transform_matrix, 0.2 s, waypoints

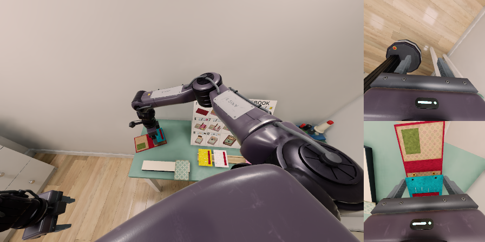R 546 -72 843, 0 0 -100, 99 -15 0, 97. L 330 330 919, 0 0 -100, 99 -15 0, 70. Base. Head -29 52. Camera 122 -34 1485, 54 -30 -79, -48 -88 0
right matrix: 0.146 0.989 0.001 0.546 0.989 -0.146 -0.002 -0.072 -0.002 0.002 -1.000 0.843; gripper: 0.097
left matrix: 0.154 0.988 0.001 0.330 0.988 -0.154 -0.002 0.330 -0.002 0.001 -1.000 0.919; gripper: 0.070
base: 0.000 0.000 0.000
head: -0.498 0.901

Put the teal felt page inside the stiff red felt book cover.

right matrix: 0.146 0.989 0.002 0.545 0.989 -0.146 -0.002 -0.074 -0.001 0.002 -1.000 0.843; gripper: 0.091
left matrix: 0.154 0.988 0.001 0.330 0.988 -0.154 -0.002 0.331 -0.002 0.001 -1.000 0.919
head: -0.496 0.901
